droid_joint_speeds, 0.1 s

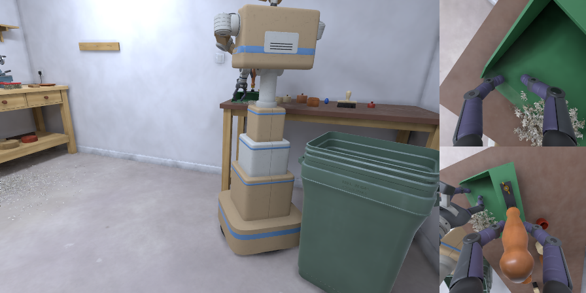R joints 110 -12 -134 58 -58 39 -143, 477 -86 1055, 2 -2 -100, 60 -80 3, 25, tips 0 -19 146, 0 23 146. L joints 80 -11 -119 70 -62 -19 -88, 417 43 879, 31 5 -95, 15 -99 0, 28, tips 0 22 146, 0 -22 146. Torso joints 618. Base. Camera -1359 620 1116, 92 -22 -32, -23 -97 2

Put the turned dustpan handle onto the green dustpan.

[-0.04, 0.04, 0.02, 0.06, 0.02, -0.07, 0.02, 0.92, 0.000, 0.000, 0.000, 0.000, 0.000, 0.000, 0.00, 0.00, 0.00, -0.02, 0.00, 0.01, -0.01, 0.76, 0.000, 0.000, 0.000, 0.000, 0.000, 0.000, 0.000, 0.000, 0.000, 0.00]
